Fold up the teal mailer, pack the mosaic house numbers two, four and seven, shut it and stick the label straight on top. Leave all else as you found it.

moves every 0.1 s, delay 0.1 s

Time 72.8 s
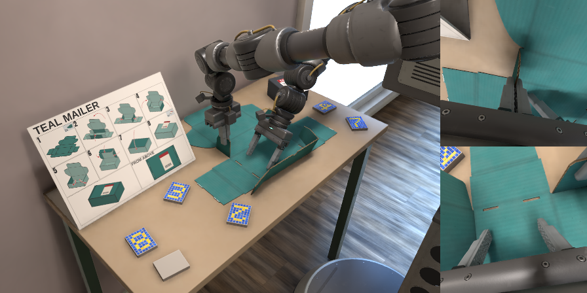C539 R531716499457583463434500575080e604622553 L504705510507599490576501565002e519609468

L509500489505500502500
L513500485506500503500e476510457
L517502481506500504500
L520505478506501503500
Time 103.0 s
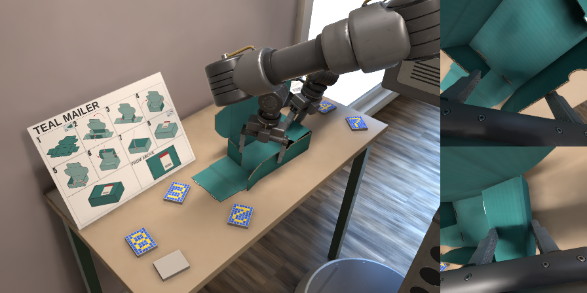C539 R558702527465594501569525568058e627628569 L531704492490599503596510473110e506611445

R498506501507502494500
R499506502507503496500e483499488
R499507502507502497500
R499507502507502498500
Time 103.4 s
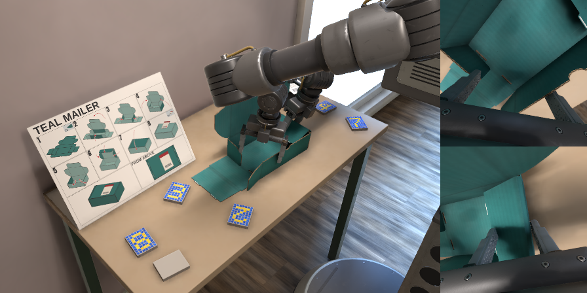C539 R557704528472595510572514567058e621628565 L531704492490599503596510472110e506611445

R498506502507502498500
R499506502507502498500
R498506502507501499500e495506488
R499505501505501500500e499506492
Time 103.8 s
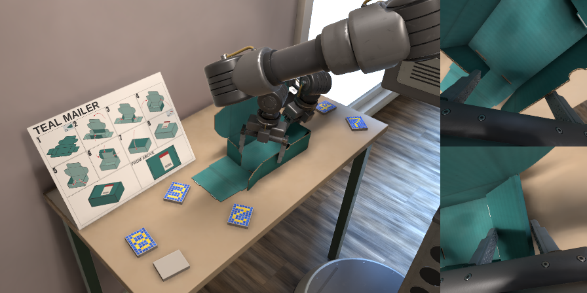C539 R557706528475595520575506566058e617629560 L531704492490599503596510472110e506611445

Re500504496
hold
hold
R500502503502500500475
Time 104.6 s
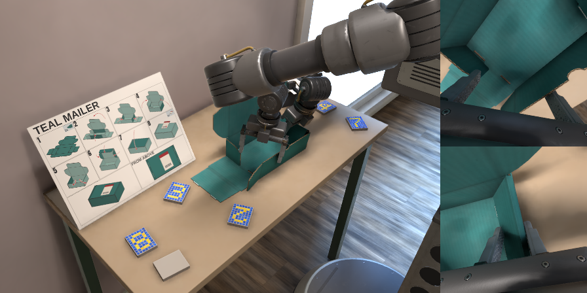C539 R557709531474592528575501566034e618632557 L531704492491600503596510472110e506611445

R501514505505500502500e505504499
R501511504e505504500
R501507503e505503500
hold
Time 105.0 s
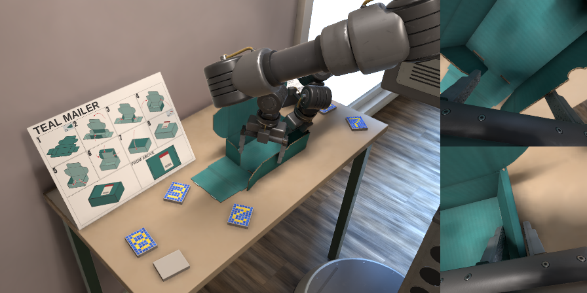C539 R557714533472590534575498566033e620634557 L531704492491600503596509472110e506611444

hold
hold
R502501501501500500467
R504500503
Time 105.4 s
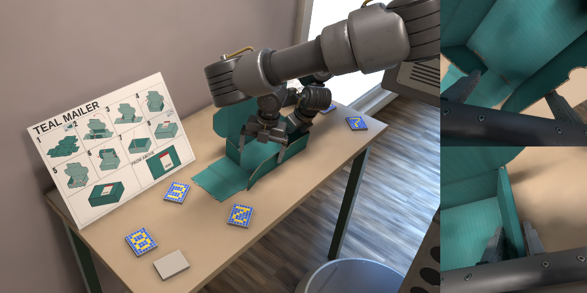C539 R557714533472590534575498566033e620634557 L531704492491600503596509472110e506611444

R505499504
R504499504
R502499502
hold
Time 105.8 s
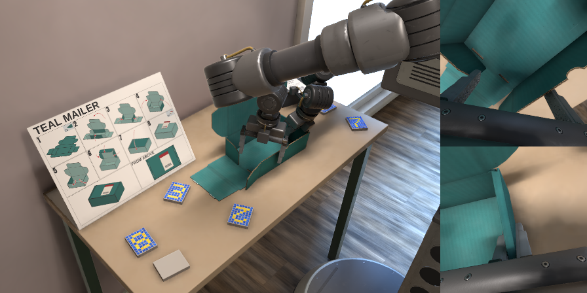C539 R559714534472590534575499566009e622634558 L531705492491600502596509472110e506611444

hold
R500502500500500500500
R500504500
R501506501500500500500
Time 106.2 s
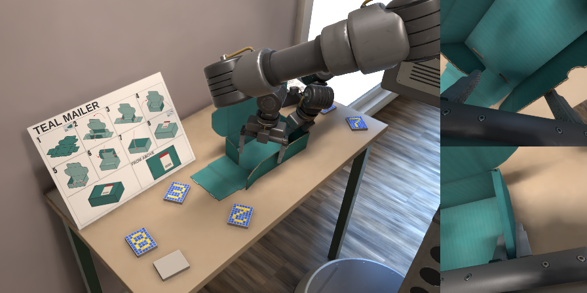C539 R559714534471590533575499566008e622634559 L531704492491600502596509473110e506611444

R501509501500500500500
R501511501
R501514501
hold
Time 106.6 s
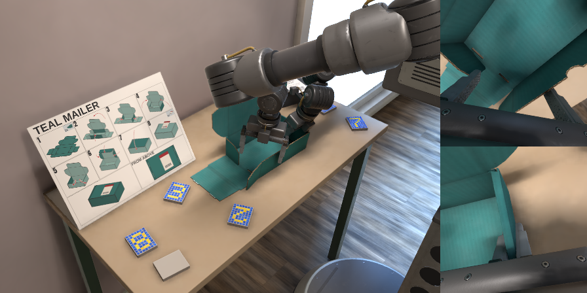C539 R558714534471590533575500566009e622633559 L531704492491600503596509473110e506611444

R501515501
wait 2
R502515501500500500510
R502515502500500500505
R503516502
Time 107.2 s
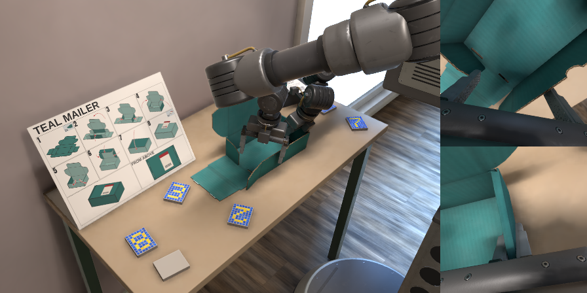C539 R558714534470590533575500566008e622634559 L531704492491600503596509473110e506611444

R503517502
R502513503
hold
R502512504
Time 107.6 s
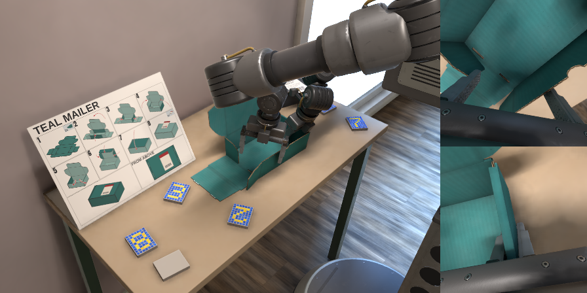C539 R559716533472591531575501566013e622634559 L531704492491600503596509473110e506611444

hold
hold
R501510504503500501487
R501507504
R500502503
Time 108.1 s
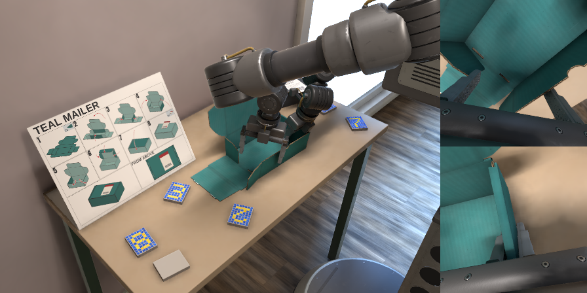C539 R559716533472591531575501566013e623634559 L531704492491600503596509473110e506611444

R500497503
R499494502
R499493500e497497500
R499495499
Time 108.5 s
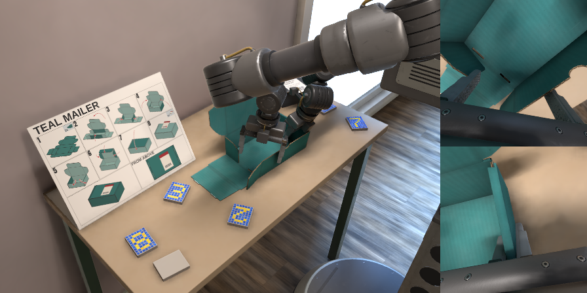C539 R559715534472590533575500566009e623634559 L531705493492600502596509472110e505611444

hold
R500499500
hold
hold
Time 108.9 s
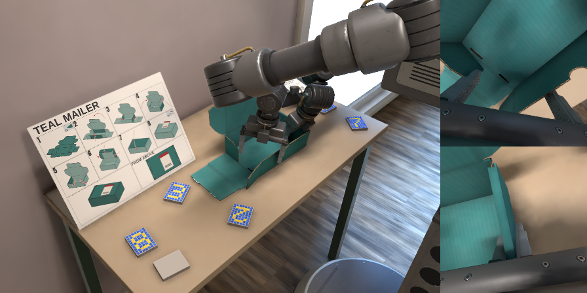C539 R559714534471590534575499566009e622634559 L531704492492600502596509473110e506611444

hold
hold
R500502499
R500504500
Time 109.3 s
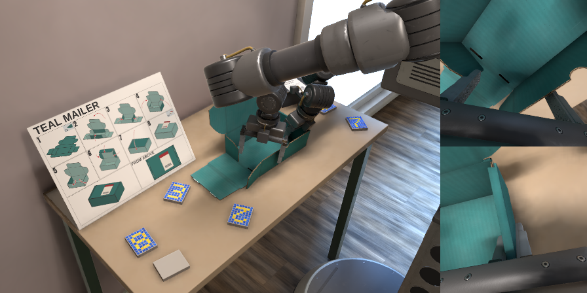C539 R559714534471590534575499566009e622634559 L531704492492600502596509473110e506611444

R500506500
R500508500
R501508501
R501508501
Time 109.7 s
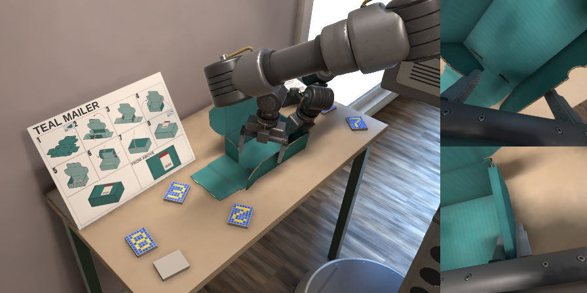C539 R559715534472590532575500566009e622633559 L531704492491600502596509473110e506611444

R501508501
R501508501
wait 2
R501509501503501502510
R502509502503501502504
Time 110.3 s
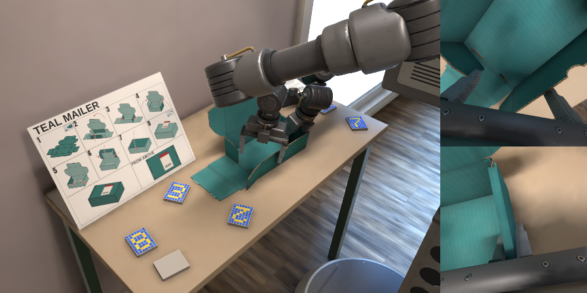C539 R559716534472591531575500567009e622634559 L531704492491600503596509473110e506611444

R502510502
R502512502
R502513502
R502515502
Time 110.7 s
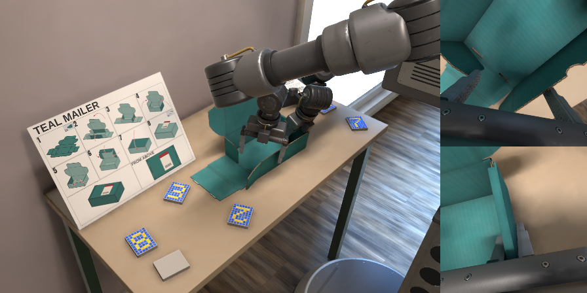C539 R559716534472591531575500566012e622634559 L531704492491600503596509473110e506611444

R502517502
hold
R503518503
hold
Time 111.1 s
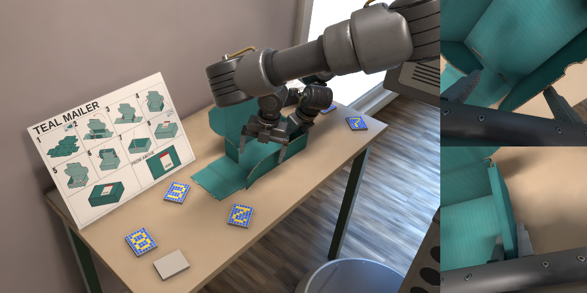C539 R559716534472591531575501566012e622634559 L531704492491600503596509473110e506611444

hold
R502516502504500501488 L498497502
R502513502 L498492501
R501509502 L499486499
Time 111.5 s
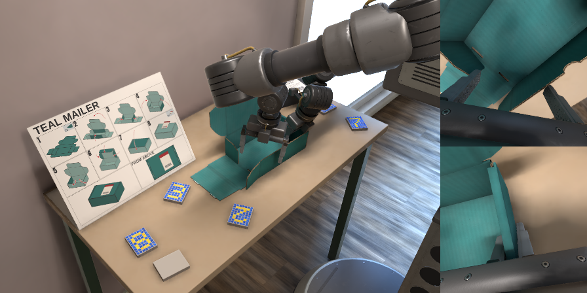C539 R558716534472591531575501566011e622634559 L531703492491600503596509473110e505610444

R501506503503499501500 L499482494501500499500e489483496
R501503504 L500481485503499498500e484479487
R501501506503498501500e497494505 L501483475504496497500e483483474
R501500508503497501500 L503489471504490496500e487494466
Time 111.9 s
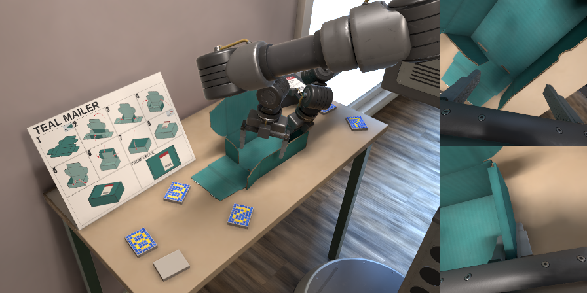C539 R559716534472591531575501566010e623634559 L531696488493600505596508474110e501605442

R501500509503496501500 L504495472504484496500
R502501508 L505500477503476496500
R502501508502497500500 L506502484503471496500
R502501509502496500500 L507503488502468496500
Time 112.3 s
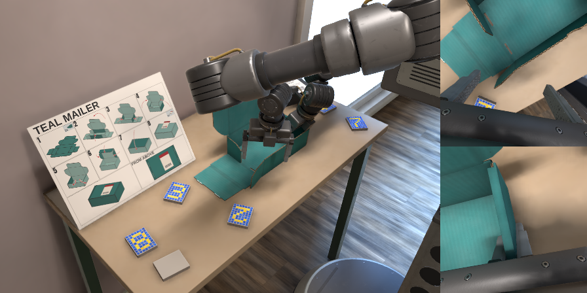C539 R559715537469590531572501570010e623631563 L533694477496599510600503506110e497605427

R502501509501496500500 L507503488502467496500
R501502508501497500500 L506503488502467496500
R501502507501497500500 L506503488502467496500e501506487
R501501507502497500500 L505503489502470497500e502505490
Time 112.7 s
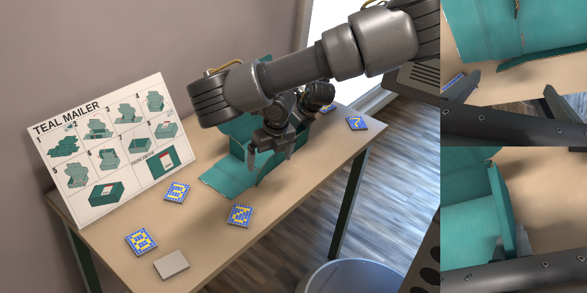C539 R560716540468590529569501573010e624629566 L535695472497599511589498546110e498608422

R501501507 L505503491502473497500e502505490
R501501506502498500500 L504502493501480498500
R501502504 L502502495500487498500
L501501498500494499500
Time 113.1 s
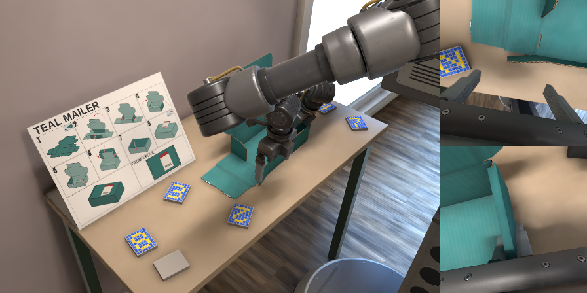C539 R560715542467590528566501575010e625628569 L537696468497599512567494574110e499610418

hold
hold
L500500501500500500500
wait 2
L500504500500500500460
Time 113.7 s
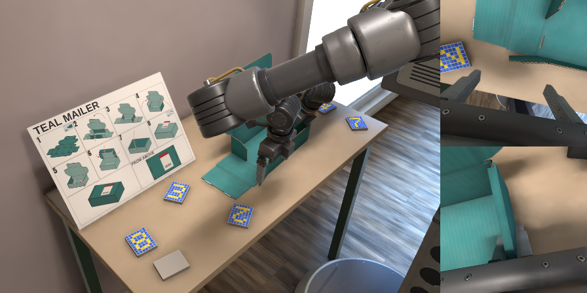C539 R560715542467590528566501575010e625628569 L537696468497599512566493575110e499610418

L500509500500500500460
R500503501 L499516500500500500460
R500504501 L497521500500500500460
R500505501 L491522500500500500471
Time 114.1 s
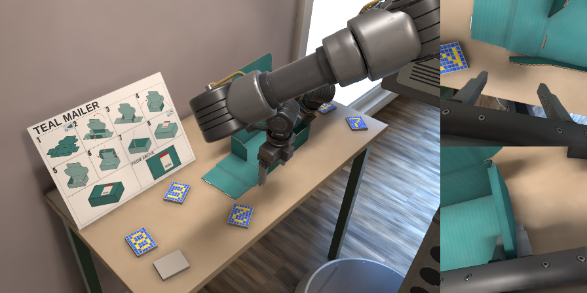C539 R560716542468590528566500575010e625628569 L537701468497599512566493575080e500612417

R500505501 L484519501
R500506501 L475512505
L469506510
L469502518
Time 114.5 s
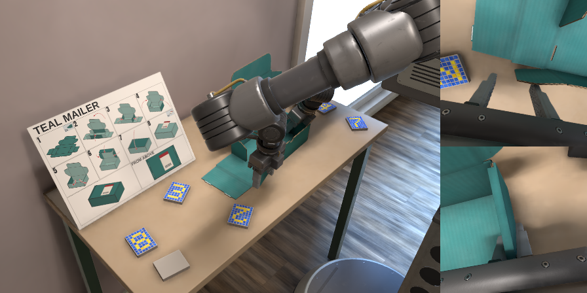C539 R560716542469591527566500575010e625628568 L528707470497599512566493575059e500614413

L474501525e497493517
R500506501 L483500533
R500506501 L493500537
L506500536
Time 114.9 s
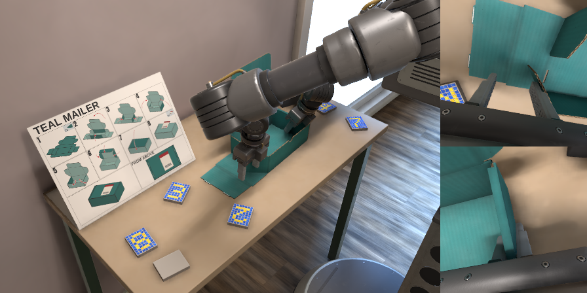C539 R560716542469591528567500574010e625628568 L521708482497599512566493575058e501613423

L517499532
L526500525
L530500517
L528501509e508506516
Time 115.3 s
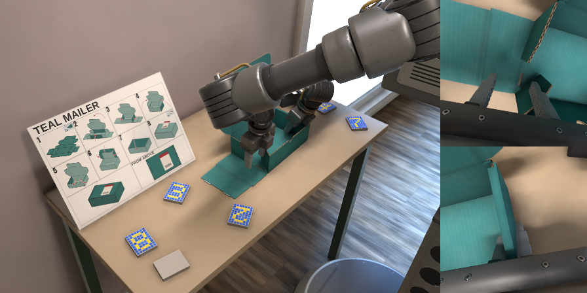C539 R560716542469591528567500575010e625628568 L528708491497599512566493575058e504615432

L522500503
L513500500
hold
L496501500
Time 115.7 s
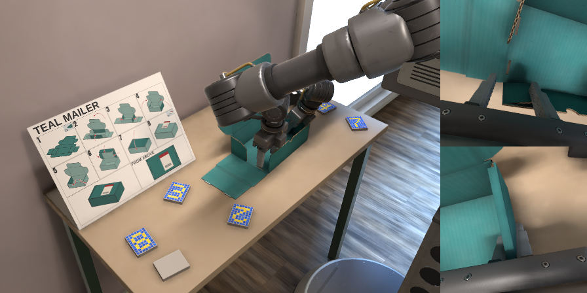C539 R560716542469591527566500575010e624628568 L536708493496599512565493575058e506617436

L489501500
L478500497
L468501492500501500500
R501506501503500502500 L460502484499502500500
